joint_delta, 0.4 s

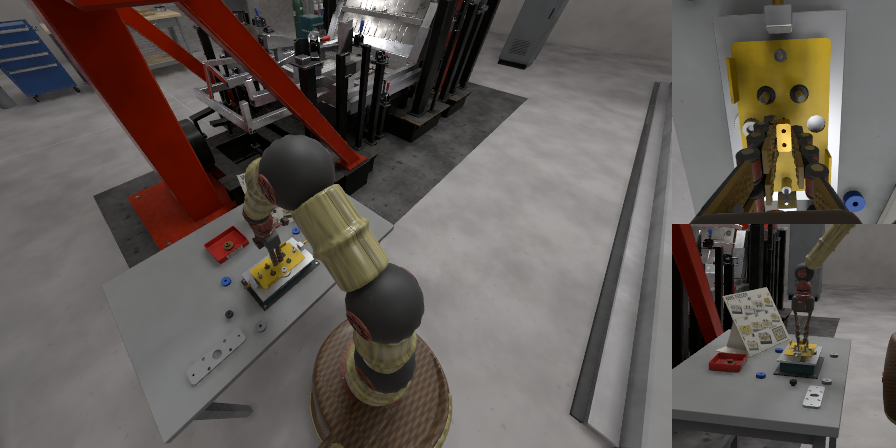R joints 0 12 34 97 0 37 -93, 552 2 124, -1 0 -100, 100 7 -1, 14. Torso joints 257. Base. Camera 36 141 923, 47 -42 -77, -66 -75 0

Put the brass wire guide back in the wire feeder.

R500504504500501490500494 B500500500
